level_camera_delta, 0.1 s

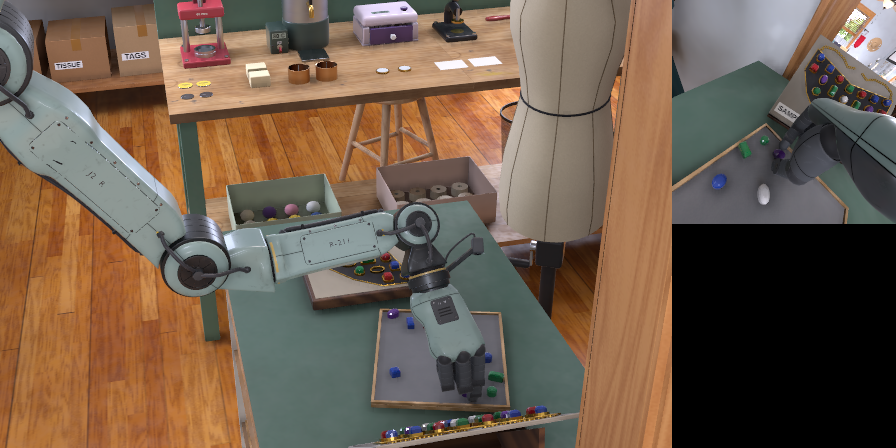R 176 966 1178, 13 99 1, 24 -2 -97, 8, tips 20 37 148, 21 75 150, 8 53 89, -13 48 80. Camera 993, -1 49 87, 100 3 0

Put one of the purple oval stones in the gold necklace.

R500502500500500500497t500504500i500497500m501500500r500500500
